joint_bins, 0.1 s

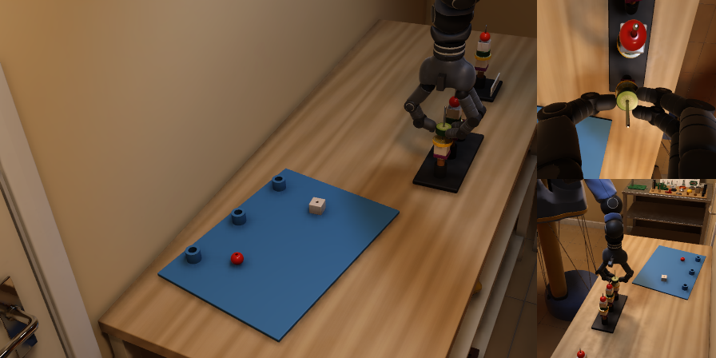R joints 12 134 -80 98 -23 35 -63, 130 -998 127, 0 0 -100, -83 55 0, 25, tips 0 -26 158, 15 23 160, -15 20 160. Torso joints 672. Base. Camera 545 177 897, -3 -81 -58, -99 9 -8

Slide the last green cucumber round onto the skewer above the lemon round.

128 127 128 128 128 127 128 36 128 128 128 128 128 128 128 128 128 128 128 128 128
